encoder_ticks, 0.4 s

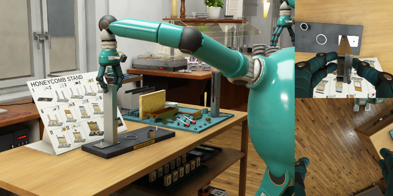R joints 148 84 -105 92 -55 109 126, 399 -324 375, 0 -1 -100, 0 100 -1, 126, tips 0 -75 146, 12 74 147, -12 74 147. L joints 82 130 -81 63 -68 98 67, 153 755 241, 0 -1 -100, -39 92 0, 23, tips 0 21 145, 12 -19 146, -12 -20 146. Torso joints 469. Base. Camera -1186 1211 480, 89 -41 -19, -41 -91 0
3734,3006,854,3090,1418,3286,3486,126,0,-75,146,12,74,147,-12,74,147,2978,3528,1131,2763,1280,3165,2810,23,0,21,145,12,-19,146,-12,-20,146,469,0,0,2048

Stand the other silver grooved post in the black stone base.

3734,3006,855,3090,1418,3286,3486,126,0,-75,146,12,74,147,-12,74,147,2978,3528,1131,2763,1280,3165,2810,35,0,27,145,12,-25,146,-12,-26,146,469,0,0,2048
